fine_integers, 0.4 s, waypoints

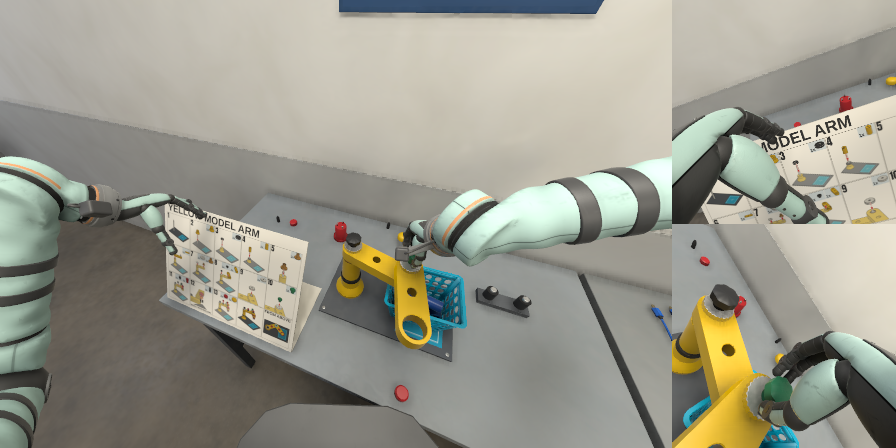R 403 -145 263, -1 0 -100, 100 0 -1, 29, tips 13 20 104, 20 59 105, 4 63 105. L 419 309 309, -3 -42 -91, -100 9 0, 81, tips 13 10 103, 18 -89 104, 3 -90 105. Base. Head 2 40. Camera 115 4 631, 72 2 -70, 3 -100 0
40322,-14472,26331,-22217,-22145,155,2867,1296,1970,10396,2001,5934,10460,416,6260,10518,41892,30907,30920,18847,-20603,4199,8060,1273,1035,10331,1778,-8905,10425,343,-8954,10525,0,0,0,273,6992

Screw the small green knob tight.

40050,-14729,26335,-12851,-28574,136,3171,1315,1678,10396,1999,6067,10561,516,6160,10518,41877,30858,30937,18858,-20609,4186,8060,1269,1033,10331,1783,-8904,10426,343,-8953,10525,-4,-13,-3,275,6993
